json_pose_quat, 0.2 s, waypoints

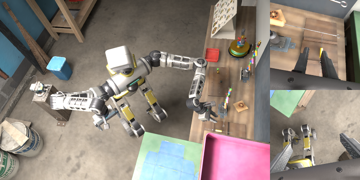R 298 -272 353, 0 0 -100, 0 -100 0, 110. L 577 274 122, 55 42 -72, 61 -79 0, 28. Base. Camera 863 -241 1388, -52 16 -84, 55 82 -19
{"right": {"position": [0.298, -0.272, 0.353], "rotation": [0.000, 1.000, 0.000, 0.000], "gripper": 0.110}, "left": {"position": [0.577, 0.274, 0.122], "rotation": [0.121, -0.878, -0.299, -0.354], "gripper": 0.028}, "base": [0.000, 0.000, 0.000]}

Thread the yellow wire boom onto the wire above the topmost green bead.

{"left": {"position": [0.595, 0.252, 0.087], "rotation": [0.134, -0.866, -0.326, -0.354]}}
